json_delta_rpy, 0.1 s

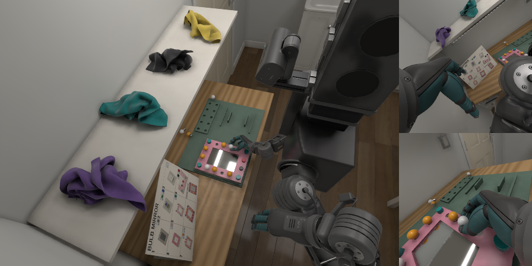R 339 -101 61, 74 32 -59, 35 -93 -7, 22, tips 15 26 124, 24 63 126, 6 63 125, -11 43 55. L 72 374 574, 0 0 -100, -100 0 0, 96, tips 15 12 123, 21 -106 124, 4 -106 125, -13 -107 122. Base. Camera 159 537 1250, 28 -47 -84, -93 -36 -11

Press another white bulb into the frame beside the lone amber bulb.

{"right": {"position": {"x": -0.1, "y": 0.0, "z": -4.1}, "grip": 0.07, "thumb": {"thumb_x": -0.4, "thumb_y": 2.0, "thumb_z": -1.0}, "index": {"index_x": -0.4, "index_y": -1.2, "index_z": -0.1}, "middle": {"middle_x": -0.4, "middle_y": -0.9, "middle_z": -0.4}}}
